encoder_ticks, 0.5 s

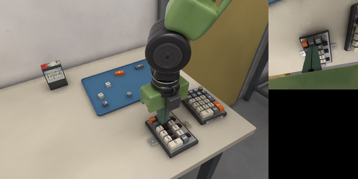R joints -7 30 122 0 27 54, 699 79 25, 1 0 -100, -73 -68 -1, 0. Torso joints 551. Base. Camera 655 434 452, 24 -72 -65, -96 -28 -5
1968,2394,3437,2048,2357,2663,0,551,0,0,2048

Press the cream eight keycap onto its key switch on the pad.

1991,2397,3386,2046,2408,2781,26,550,0,0,2048
